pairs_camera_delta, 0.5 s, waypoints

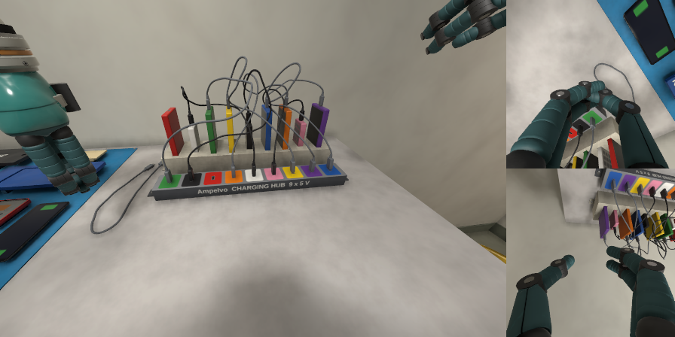R 281 -186 241, -26 15 95, -94 18 -29, 47, tips 0 -33 145, 12 31 147, -12 31 147. L -247 27 249, 1 83 55, -80 -33 51, 0, tips 0 -2 136, 12 11 140, -12 11 140. Base. Head 0 33. Camera 258, 0 -84 -54

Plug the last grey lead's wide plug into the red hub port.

R: position x=+0 y=+0 z=+0 rotation rx=+0.0 ry=-0.1 rz=+0.0 grip=+1 thumb thumb_x=+0 thumb_y=+0 thumb_z=+0 index index_x=+0 index_y=+1 index_z=+0 middle middle_x=+0 middle_y=+1 middle_z=+0 | L: position x=+53 y=-20 z=+31 rotation rx=-0.3 ry=+3.8 rz=+2.5 thumb thumb_x=+0 thumb_y=+11 thumb_z=+5 index index_x=+0 index_y=-16 index_z=+7 middle middle_x=+0 middle_y=-16 middle_z=+7 | base forward=-19 left=+18 turn_left=+4.5 | head pan=-0.1 tilt=+0.0
